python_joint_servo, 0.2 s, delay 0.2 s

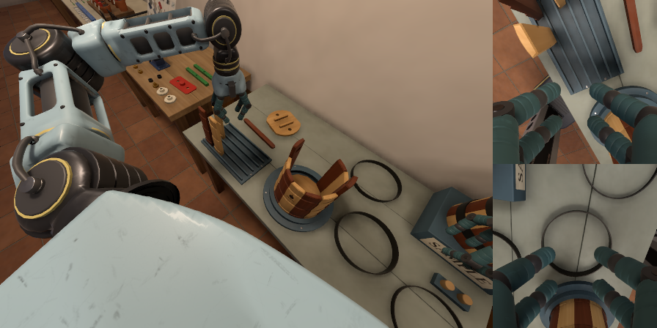R joints 89 87 -84 125 94 -95 -133, 370 -339 242, 0 0 -100, -99 13 0, 35, tips 19 -26 131, 19 26 131, -19 26 131, -19 -26 131. L joints 105 69 -95 116 -81 95 5, 419 277 275, 0 -1 -100, 74 -68 1, 26, tips 19 21 131, 19 -21 131, -19 -21 131, -19 21 131. Torso joints 705. Base. Head 32 59. Camera 110 35 629, 43 27 -86, 52 -85 0
right.servo_j([1.561, 1.511, -1.458, 2.189, 1.633, -1.653, -2.326])
right.gripper.move(0.035)
right.move_thumb(0.019, -0.026, 0.131)
right.move_index(0.019, 0.026, 0.131)
right.move_middle(-0.019, 0.026, 0.131)
right.move_ring(-0.019, -0.026, 0.131)
left.servo_j([1.835, 1.207, -1.666, 2.028, -1.413, 1.657, 0.080])
left.gripper.move(0.026)
left.move_thumb(0.019, 0.021, 0.131)
left.move_index(0.019, -0.021, 0.131)
left.move_middle(-0.019, -0.021, 0.131)
left.move_ring(-0.019, 0.021, 0.131)
torso.move(0.705)
base.move(0.000, 0.000, 0.000)
head.move(0.551, 1.035)

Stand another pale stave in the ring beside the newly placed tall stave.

right.servo_j([1.561, 1.509, -1.459, 2.188, 1.632, -1.654, -2.326])
right.gripper.move(0.036)
left.servo_j([1.777, 1.394, -1.696, 1.987, -1.511, 1.626, 0.272])
left.gripper.move(0.025)
